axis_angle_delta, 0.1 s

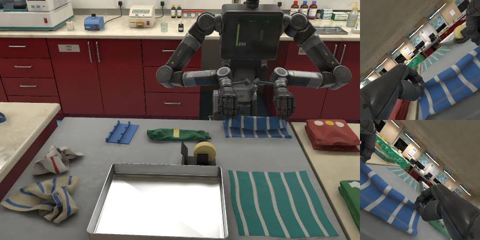R 444 -110 862, 56 0 -83, 83 7 56, 0, tips 15 45 122, 24 55 125, 4 55 124, -12 50 122, -28 52 109. L 443 97 863, 56 0 -83, -83 5 -56, 0, tips 16 -46 122, 22 -58 125, 3 -55 124, -12 -52 122, -28 -54 109. Base. Camera 1604 -273 1520, -86 -5 -51, -5 100 0

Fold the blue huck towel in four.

right position: 0.5 0.0 -0.6; rotation: -0.04 -1.00 0.00 6.1; gripper: 0.1; thumb: 0.5 2.7 -1.6; index: -0.4 -1.7 -0.8; middle: 0.0 -0.9 -0.4; ring: 0.0 0.0 0.0; little: 0.0 0.0 0.0
left position: 0.4 0.0 -0.6; rotation: 0.03 -1.00 0.00 5.8; thumb: 0.4 -2.7 -1.6; index: -0.2 2.1 -0.9; middle: 0.1 0.8 -0.4; ring: 0.0 -0.1 0.0; little: 0.0 -0.1 0.0
base: 0.0 0.0 0.0
